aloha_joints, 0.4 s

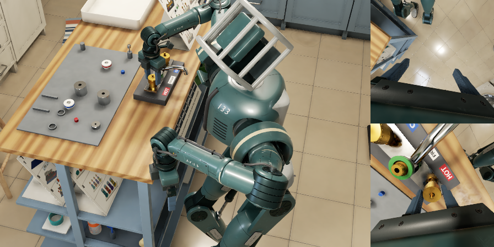R joints 86 112 -93 129 -93 84 164, 243 -458 84, 0 0 -100, -54 84 0, 45. L joints -26 128 45 123 125 -83 53, 343 237 257, 0 0 -100, 0 100 0, 110. Torso joints 404. Base. Camera 529 1164 1485, -18 -68 -71, -97 25 0
[-0.456, 2.226, 0.793, 2.142, 2.179, -1.441, 0.930, 1.00, 1.508, 1.959, -1.624, 2.243, -1.619, 1.469, 2.861, 0.41, 0.404, 0.000, 0.000, 0.000]

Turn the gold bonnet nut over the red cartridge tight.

[-0.457, 2.226, 0.793, 2.141, 2.179, -1.441, 0.930, 1.00, 1.487, 1.959, -1.611, 2.246, -1.620, 1.458, 2.234, 0.46, 0.404, 0.000, 0.000, 0.000]
